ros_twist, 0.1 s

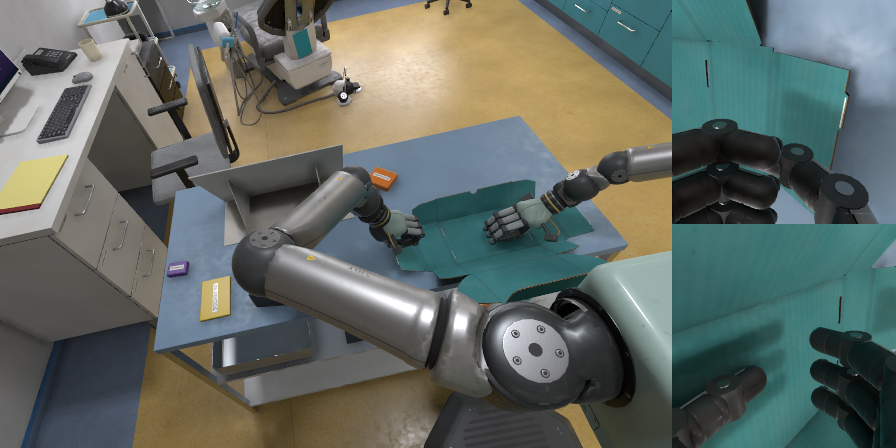R 492 -6 29, 1 74 -68, -3 68 73, 29, tips 0 -21 141, 23 26 146, 0 25 147, -23 26 147. L 495 253 76, 2 -43 -90, -3 90 -43, 0, tips 0 -12 138, 23 -11 108, 0 -11 108, -23 -11 108. Base. Camera -44 410 893, 62 1 -78, -14 -98 -13

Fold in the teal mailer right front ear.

right_twist: {linear: {x: 0.000, y: -0.001, z: 0.010}, angular: {x: 0.00, y: 0.00, z: 0.00}}
right_gripper: {position: 0.071}
right_thumb: {thumb_x: 0.000, thumb_y: 0.000, thumb_z: 0.000}
right_index: {index_x: 0.000, index_y: 0.000, index_z: 0.000}
right_middle: {middle_x: 0.000, middle_y: 0.000, middle_z: 0.000}
right_ring: {ring_x: 0.000, ring_y: 0.000, ring_z: 0.000}
left_twist: {linear: {x: 0.000, y: 0.059, z: 0.045}, angular: {x: 0.00, y: 0.00, z: 0.04}}
left_gripper: {position: 0.000}
left_thumb: {thumb_x: 0.000, thumb_y: 0.000, thumb_z: 0.000}
left_index: {index_x: 0.000, index_y: 0.000, index_z: 0.000}
left_middle: {middle_x: 0.000, middle_y: 0.000, middle_z: 0.000}
left_ring: {ring_x: 0.000, ring_y: 0.000, ring_z: 0.000}
cmd_vel: {linear: {x: 0.000, y: 0.000}, angular: {z: 0.00}}
